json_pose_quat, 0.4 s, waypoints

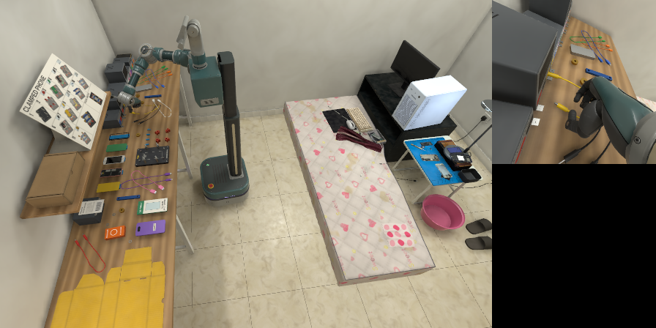R 567 -250 40, 22 -7 -97, -31 -95 0, 9, tips 17 30 106, 18 64 108, 6 43 74, -10 40 66, -21 39 60. Base. Camera 63 1322 1305, -11 -59 -80, -98 20 -1
{"arm": {"position": [0.567, -0.250, 0.040], "rotation": [0.017, 0.981, -0.157, 0.113], "gripper": 0.009, "thumb": [0.017, 0.030, 0.106], "index": [0.018, 0.064, 0.108], "middle": [0.006, 0.043, 0.074], "ring": [-0.010, 0.040, 0.066], "little": [-0.021, 0.039, 0.060]}, "base": [0.000, 0.000, 0.000]}

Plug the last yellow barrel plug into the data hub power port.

{"arm": {"position": [0.566, -0.244, 0.037], "rotation": [0.016, 0.981, -0.159, 0.111], "thumb": [0.017, 0.029, 0.106], "index": [0.018, 0.063, 0.108], "little": [-0.021, 0.039, 0.059]}}
